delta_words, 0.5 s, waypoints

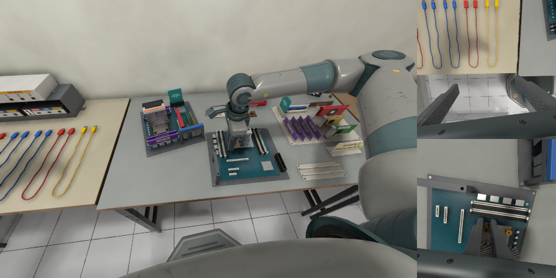R 89 515 373, 0 100 0, -10 0 99, 16. L -555 249 191, 0 100 0, 97 0 23, 128. Base. Head -12 52. Camera 555, 0 79 62, 100 0 0

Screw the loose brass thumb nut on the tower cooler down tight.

R right 12 away 4 ccw 6 L right 1 up 1 near 1 tipaway 0 B500500500
